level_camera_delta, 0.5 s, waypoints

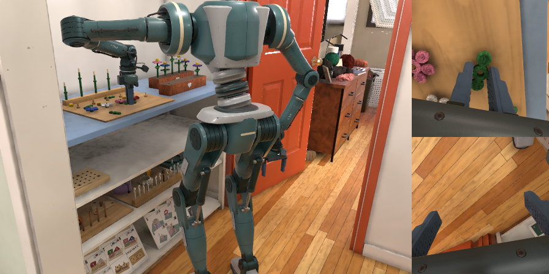R 354 781 1565, 0 100 1, -89 0 -45, 110. L -324 385 1437, -1 100 1, 49 2 -87, 20. Base. Camera 1283, 0 36 93, 100 -1 0

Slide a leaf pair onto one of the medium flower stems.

L417442561504564510480 B500500500
